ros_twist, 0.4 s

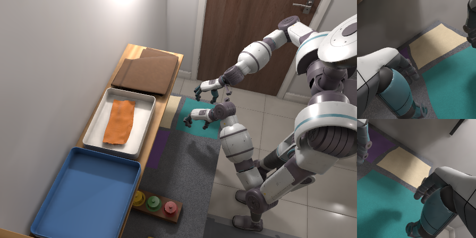R 477 -267 103, 4 3 -100, 100 -4 4, 60, tips 21 18 153, 30 98 155, 5 98 154. L 488 -76 107, 4 -3 -100, -100 4 -4, 60, tips 21 -18 153, 30 -98 155, 6 -98 155. Base. Camera 420 898 1522, 10 -57 -82, -97 -23 4

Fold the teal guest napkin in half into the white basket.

right_twist: {linear: {x: -0.013, y: -0.063, z: -0.083}, angular: {x: -0.01, y: 0.04, z: 0.00}}
right_gripper: {position: 0.060}
right_thumb: {thumb_x: 0.000, thumb_y: 0.000, thumb_z: 0.000}
right_index: {index_x: 0.000, index_y: 0.000, index_z: 0.000}
right_middle: {middle_x: 0.000, middle_y: 0.000, middle_z: 0.000}
left_twist: {linear: {x: -0.010, y: -0.062, z: -0.082}, angular: {x: 0.02, y: 0.06, z: -0.02}}
left_gripper: {position: 0.060}
left_thumb: {thumb_x: 0.000, thumb_y: 0.000, thumb_z: 0.000}
left_index: {index_x: 0.000, index_y: 0.000, index_z: 0.000}
left_middle: {middle_x: 0.000, middle_y: 0.000, middle_z: 0.000}
cmd_vel: {linear: {x: 0.000, y: 0.000}, angular: {z: 0.000}}
